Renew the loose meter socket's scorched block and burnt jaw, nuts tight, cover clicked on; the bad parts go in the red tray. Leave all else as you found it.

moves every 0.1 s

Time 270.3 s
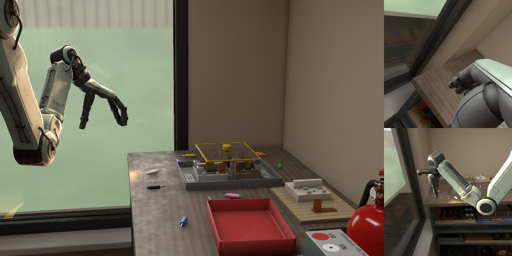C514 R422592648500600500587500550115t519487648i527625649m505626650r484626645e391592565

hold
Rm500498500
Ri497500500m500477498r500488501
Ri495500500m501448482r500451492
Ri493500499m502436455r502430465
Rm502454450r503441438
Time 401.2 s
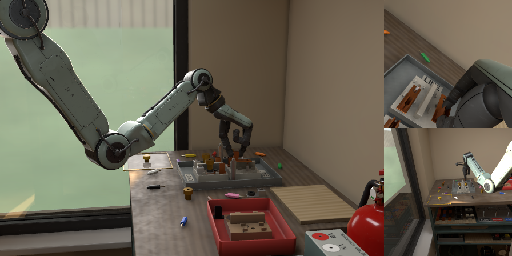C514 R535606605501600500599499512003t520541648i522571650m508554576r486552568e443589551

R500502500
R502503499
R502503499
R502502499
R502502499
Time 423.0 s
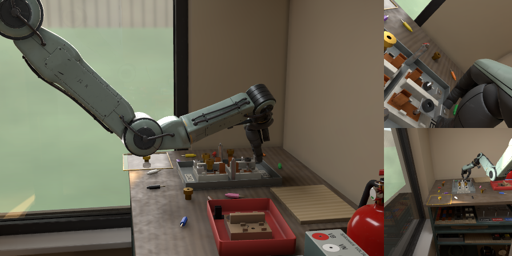C514 R553609607521596518495483598008t519537648i521574650m508554575r487552567e467576541

R501502502
R501502502
R500502501
R500502500
hold
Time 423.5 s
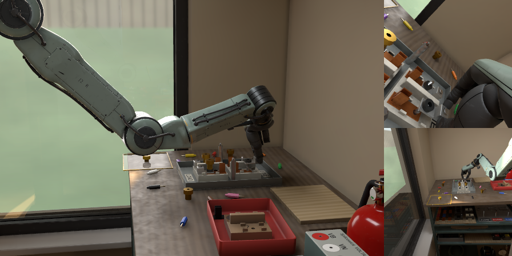C514 R554610608521596518495483598008t519537648i521574650m508554575r487552567e468576541

R500501499
R500502500
R500503500
R500503500
R500502500
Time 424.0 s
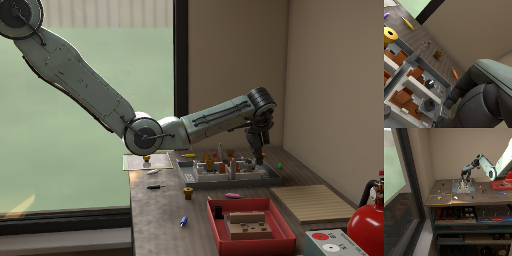C514 R554611608521596518495483598008t519537648i521574650m508554575r487552567e468576541

R500501500
hold
hold
R499498500
R499496500
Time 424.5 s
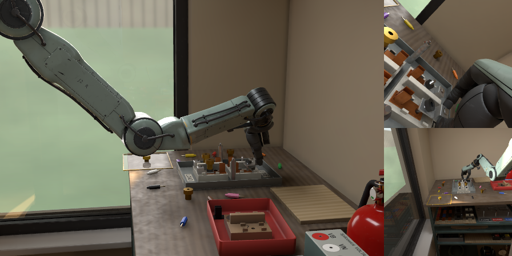C514 R553611608521596518495483598008t519537648i521574650m508554575r487552567e467576541

R500496500
hold
hold
hold
R500500500
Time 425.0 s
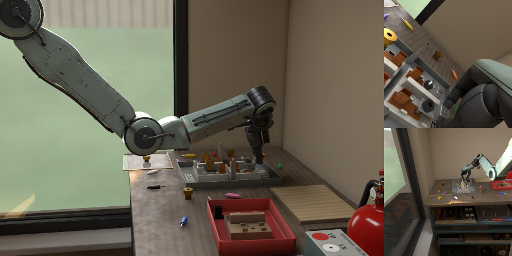C514 R553610608521596518495483598008t519537648i521574650m508554575r487552567e468576541

R501500500
hold
R500500499
R499500499
R498500500
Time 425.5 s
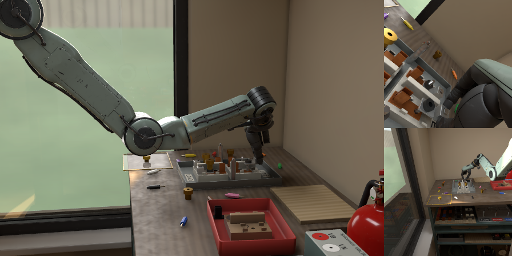C514 R553611607521596518495483598008t520537648i521574650m508554575r487552567e468576541

hold
R499499501
R501499502
hold
R501500500
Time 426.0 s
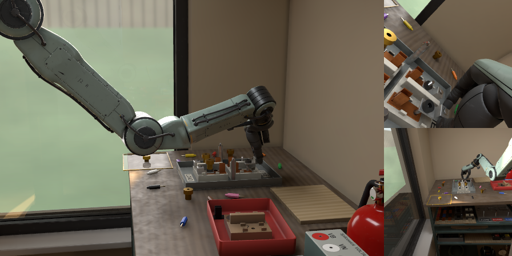C514 R553610608521596518495483598008t519537648i521574650m508554575r487552567e468576541

R501500499
hold
R499500499
hold
R500500500
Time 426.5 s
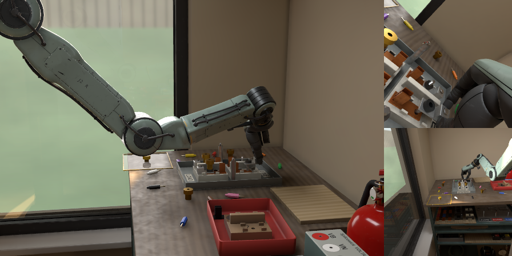C514 R553611608521596518495483598008t520537648i521574650m508554575r487552567e468576541

hold
hold
R499501500
R500502500
R500503500
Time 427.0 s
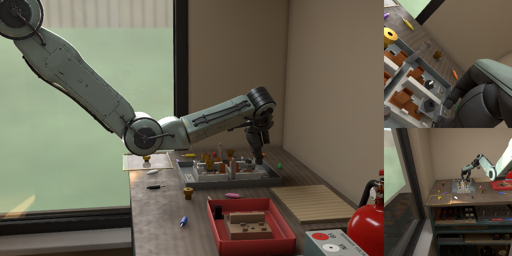C514 R553611608521596518495483598008t520537648i521574650m508554575r487552567e468576541

R500502500
hold
hold
R500498500
R500496500
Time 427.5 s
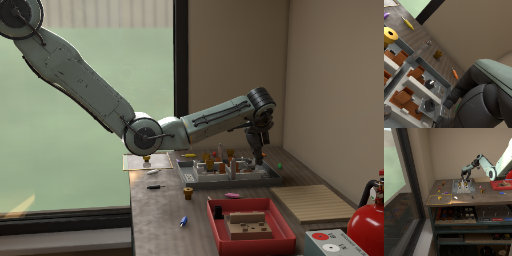C514 R553611608521596518495483598008t520537648i521574650m508554575r487552567e467576541

hold
hold
hold
R501499500
hold
hold
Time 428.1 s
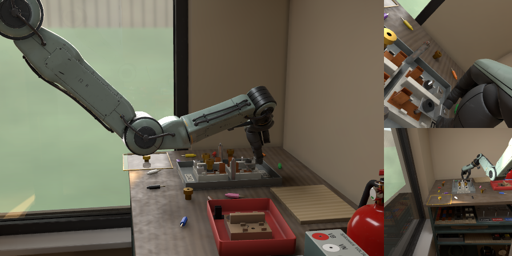C514 R554610608521596518495483598008t520537648i521574650m508554575r487552567e468576541

R500500499t500513497i502488497
R499500499t500511498i502490498
R498500499
R498500501t500510497
hold
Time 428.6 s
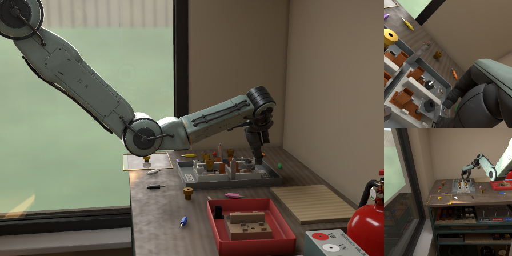C514 R553611607521596518495483598007t519538649i522574651m508554575r487552567e467576541

R501499502
hold
R502500500
hold
R500500499
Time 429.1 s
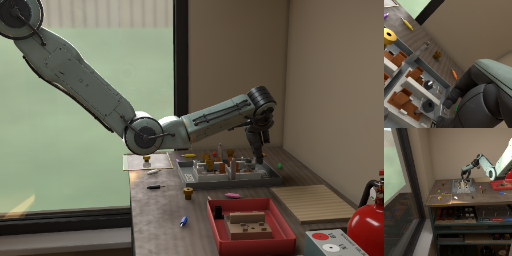C514 R554611608521596518495483598007t519538648i522574651m508554575r487552567e468576541

hold
hold
hold
R499501500
R499502500
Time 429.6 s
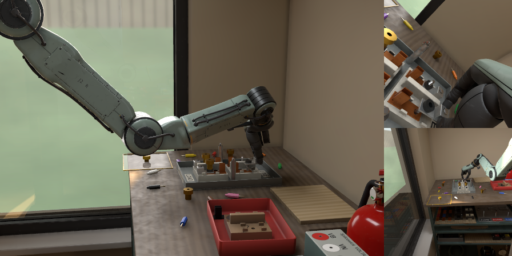C514 R553611608521596518495483598007t519538648i522574651m508554575r487552567e468576541

R500502500
R500502500
hold
hold
Rt502510498i501490497
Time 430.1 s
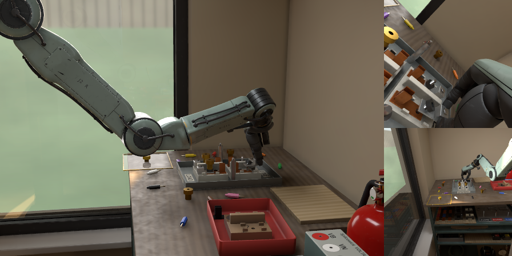C514 R553612608521596518495483598007t519538648i522574651m508554575r487552567e467576541

hold
hold
R500498500
R500496500
R500496500
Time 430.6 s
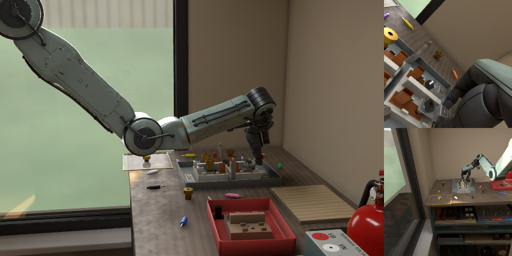C514 R553611608521596518495483598008t520537649i521574650m508554575r487552567e467576541

hold
hold
hold
R501500500
R502500500
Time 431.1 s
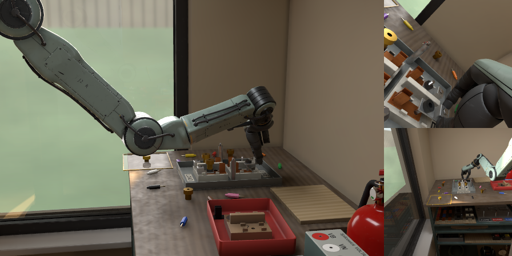C514 R553611608521596518495483598008t520537649i521574650m508554575r487552567e468576541

R501500499
R500499498
R499500499t500513496i501488496
R498500500t500511497i501491497
R498500501
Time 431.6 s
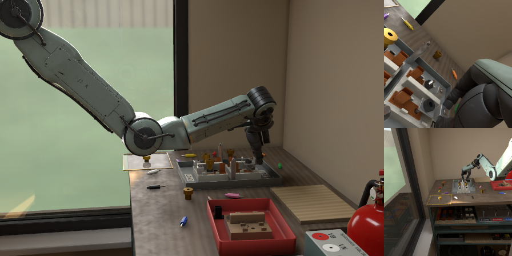C514 R553611607521596518495483598007t520538649i521574650m508554575r487552567e467576541

R499500502
R500500502t501510497
R501499502
R502499500
R502500499
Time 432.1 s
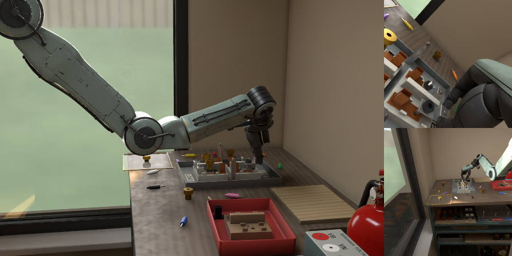C514 R553610608521596518495483598008t519537649i521574650m508554575r487552567e468576541

R501500499
R499499499t501513497i502489497
Rt501515496i502486496
Rt501513497i502488497
Rt501510497i501490497
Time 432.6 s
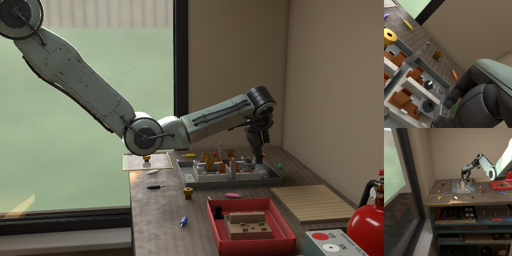C514 R553610608521596518495483598007t520538649i521574650m508554575r487552567e468576541

hold
hold
R500501500
R500502500
R500503500
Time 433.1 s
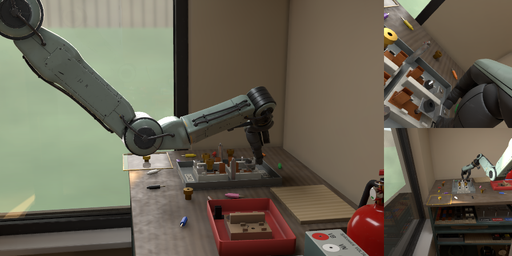C514 R553611608521596518495483598008t520537649i521574650m508554575r487552567e468576541

R500503500
hold
hold
hold
R500497500
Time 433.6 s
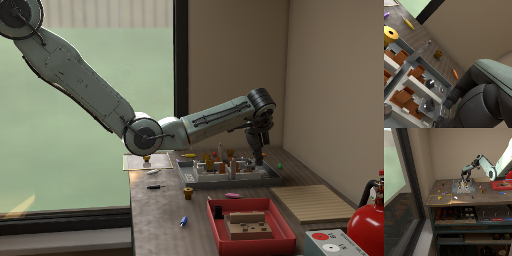C514 R553612608521596518495483598008t520537649i521574650m508554575r487552567e467576541

R500496500
R500497500
hold
R500499500
hold
hold
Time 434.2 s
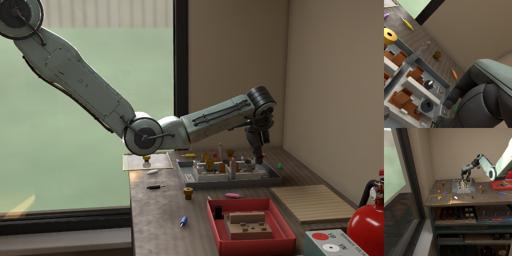C514 R553611608521596518495483598008t520537649i521574650m508554575r487552567e468576541

R501500500
hold
hold
R500499498
R499499498
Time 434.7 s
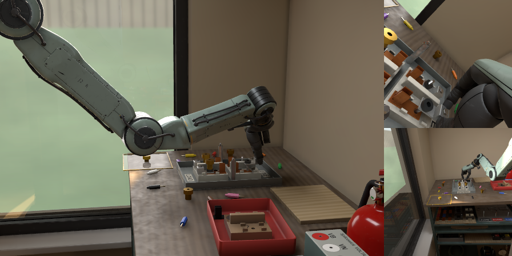C514 R554610607521596518495483598008t520537649i521573650m508554575r487552567e468576541

R498500500
R498500502
R499500503
Rt499511497
R502499502
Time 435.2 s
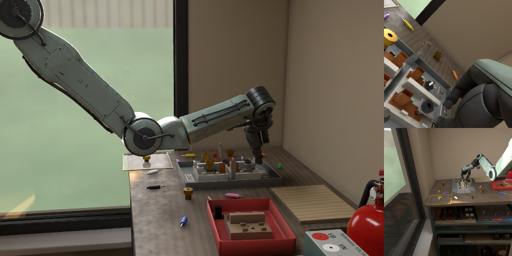C514 R553611608521596518495483598008t519537649i521573650m508554575r487552567e467576541

R503499500t501511497
hold
R501500499t501513497i502489497
R500500499t501516496i502487496
R499500499t501518495i502485495
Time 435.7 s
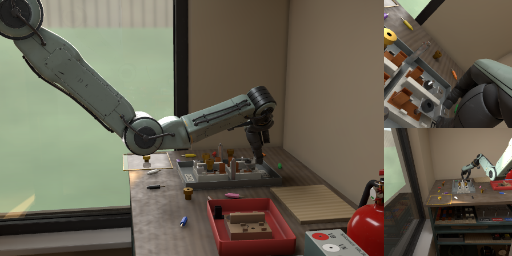C514 R553610608521596518495483598007t519538649i521573650m508554575r487552567e468576541

Rt501515496i502486496
Rt501510497i502491497
hold
hold
R500501500
